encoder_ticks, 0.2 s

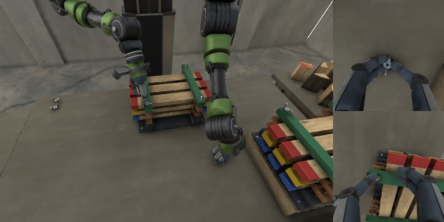R joints -40 -31 124 -19 -57 -149, 287 -87 182, 0 0 -100, -97 -26 0, 44, tips 0 -34 147, 12 27 146, -12 27 147. L joints -11 20 43 -41 -76 -65, 528 204 17, 0 0 -100, 1 100 0, 7, tips 0 13 145, 12 -11 147, -12 -12 147. Torso joints 825. Base. Camera 769 -85 629, -64 14 -75, 19 98 3
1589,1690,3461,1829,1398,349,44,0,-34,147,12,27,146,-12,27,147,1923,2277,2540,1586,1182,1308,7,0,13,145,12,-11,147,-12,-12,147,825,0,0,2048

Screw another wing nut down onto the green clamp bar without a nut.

1505,1713,3448,1780,1356,436,38,0,-28,146,12,26,146,-12,27,147,1924,2278,2538,1586,1185,1309,0,0,3,142,12,-2,144,-12,-4,144,825,0,0,2048
